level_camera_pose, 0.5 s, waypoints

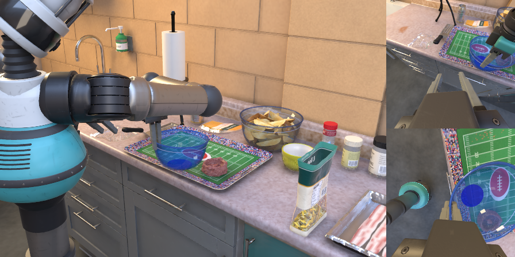R -127 542 1187, 4 100 2, 85 -4 52, 6. L -288 471 1159, 28 70 66, 95 -10 -30, 42. Camera 650, 0 37 93, 100 0 0
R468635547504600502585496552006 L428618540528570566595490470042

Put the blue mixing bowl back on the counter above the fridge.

R469632547508600504584491553000
